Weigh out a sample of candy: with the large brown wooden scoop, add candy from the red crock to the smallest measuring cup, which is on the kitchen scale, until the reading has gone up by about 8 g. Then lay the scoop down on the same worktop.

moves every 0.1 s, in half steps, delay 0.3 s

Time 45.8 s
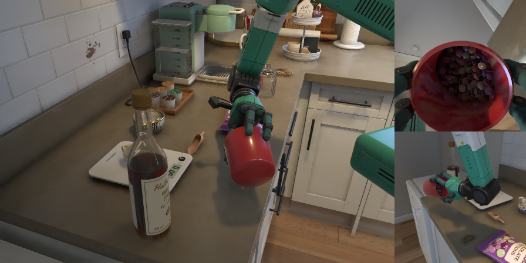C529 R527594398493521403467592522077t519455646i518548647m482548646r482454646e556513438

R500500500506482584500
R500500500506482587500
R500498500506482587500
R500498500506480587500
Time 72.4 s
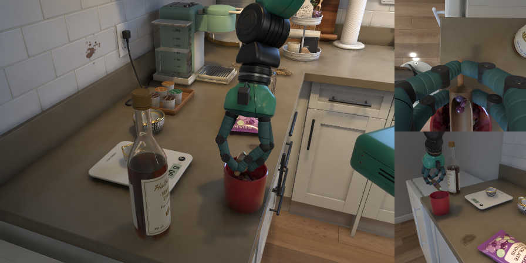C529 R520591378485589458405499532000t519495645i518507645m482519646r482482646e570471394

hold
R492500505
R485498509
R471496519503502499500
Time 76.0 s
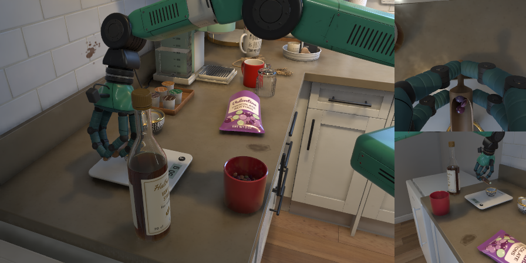C529 R453601405484592465408500540000t519495645i518507645m482519646r482482646e534525407

R505488518467500515500
R508484517467500515500
R508484517469500516500
R507486519471500515500
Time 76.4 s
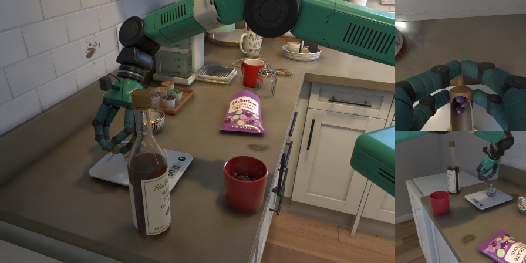C529 R454599408475580445408499540000t519495645i518507645m482519646r482482646e536527416

R508488517473500513500
R508490517474500512500
R509492520474500512500
R510494518474500512500
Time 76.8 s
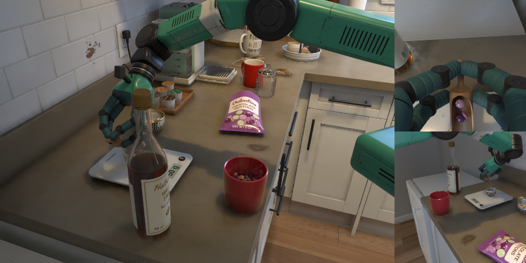C529 R455595411468562429409499540000t519495645i518507645m482519646r482482646e539531424

R508496517476500511500
R506498513481498507500
R505500508488498504500
hold
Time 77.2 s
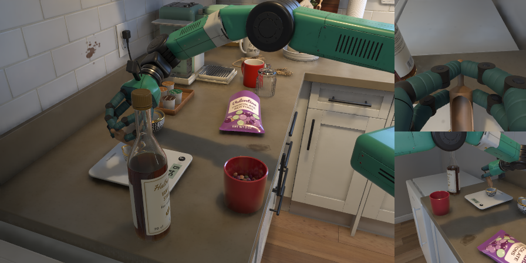C529 R457593415463544418409499541000t519495645i518507645m482519646r482482646e541539430

hold
hold
hold
R500488500
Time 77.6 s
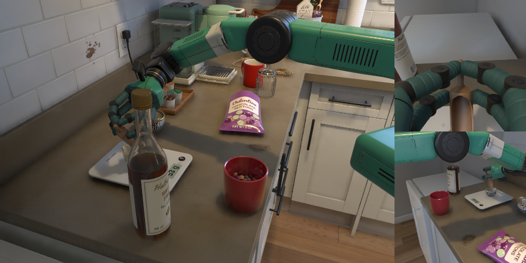C529 R458592417462535414408499540000t519495645i518507645m482519646r482482646e542545432

R502476501
R514470511509502496500
R531474522517502492500
R548484533525500490500
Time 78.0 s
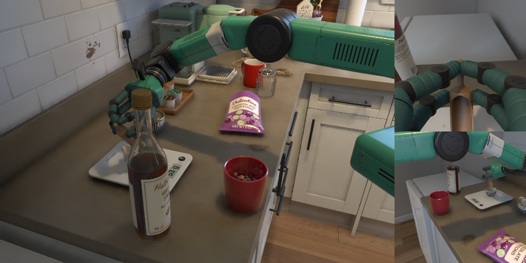C529 R458590416462535414408499540000t519495645i518507645m482519646r482482646e542544432

R558502539530498486500
R559510542531498484500
R558512539531500484500
R560512540533500485500
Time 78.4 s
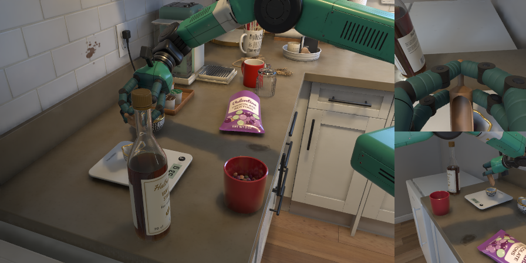C529 R465587422464548420409498541000t519495645i518507645m482519646r482482646e545529433

R560512540533500485500
R555512540531500484500
R552512538529500485500
R541508529522500488500
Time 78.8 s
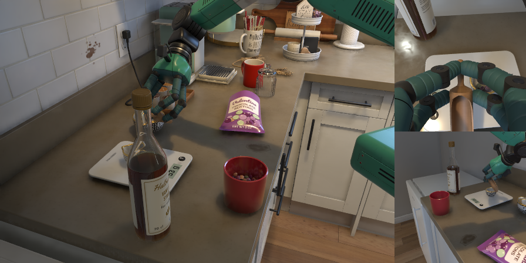C529 R478590431470569434409499541000t519495645i518507645m482519646r482482646e551514433

R529506518514498492500t500501499i500497499m500494498r500506498
R513504509508498495500t500498500i500501500m500497499r500503499
hold
Rm500496499r500504499
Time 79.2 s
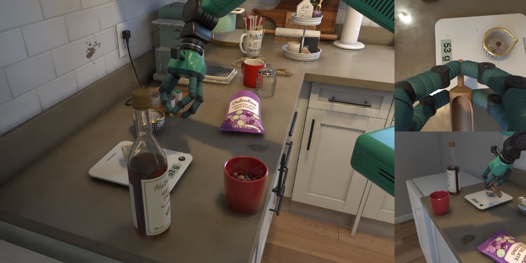C529 R488592439476582448409499541000t519495645i518507645m482519646r482482646e555505432

Rt500502499i500497499m500493498r500507498
Rt500507497i500491496m500487496r500513496
Rt500509496i500487494m500484494r500516494
Rt500506498i500492497m500488496r500512496
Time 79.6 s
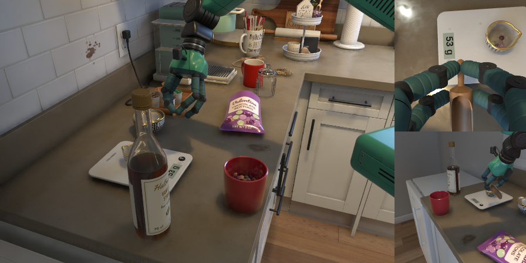C529 R489593439478583449408500540000t519493645i518508645m482520646r482481646e556504432

Rt500499501i500501500m500497499r500504499
hold
Rt500499500r500504499
Rt500501499i500497499m500493498r500507498
